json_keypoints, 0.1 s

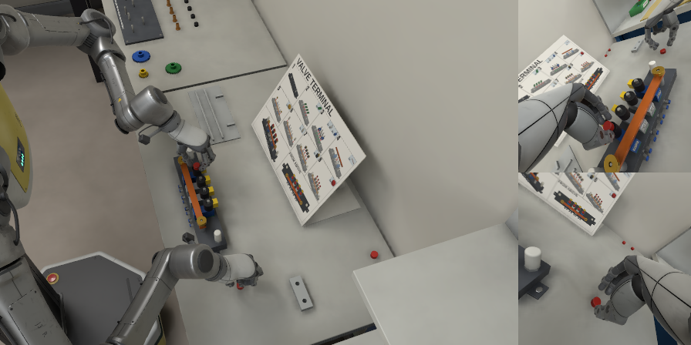R 527 -287 42, 0 0 -100, 100 0 0, 29, tips 15 28 134, 26 73 136, 7 73 135, -11 43 72. L 509 64 109, 1 0 -100, -86 50 -1, 19, tips 15 -32 134, 25 -68 136, 7 -68 136, -11 -47 60. Base. Camera 380 -796 1221, 21 56 -80, 95 -32 2
{"right": {"points": [526.9, -286.5, 161.6, 502.9, -286.6, 41.6, 551.4, -286.7, 41.7], "thumb": [14.9, 28.3, 134.2], "index": [25.5, 73.0, 135.8], "middle": [6.7, 72.9, 135.3], "ring": [-11.0, 43.5, 71.6]}, "left": {"points": [507.4, 63.9, 228.5, 491.7, 73.5, 108.3, 525.7, 53.7, 108.8], "thumb": [15.5, -32.0, 134.4], "index": [25.5, -67.5, 135.5], "middle": [6.7, -67.6, 135.5], "ring": [-10.7, -47.0, 60.4]}, "base": [0.0, 0.0, 0.000]}

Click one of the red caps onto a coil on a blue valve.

{"right": {"points": [526.8, -286.5, 161.7, 502.7, -286.6, 41.6, 551.5, -286.7, 41.7], "thumb": [15.4, 27.9, 134.4], "index": [25.5, 73.3, 135.8], "middle": [6.7, 73.0, 135.8], "ring": [-10.9, 43.5, 71.7]}, "left": {"points": [507.6, 63.9, 233.7, 487.6, 76.0, 113.5, 530.1, 51.1, 114.0], "thumb": [14.5, -28.0, 134.4], "index": [25.5, -72.7, 135.6], "middle": [6.7, -73.7, 135.6], "ring": [-10.7, -46.1, 65.4]}}
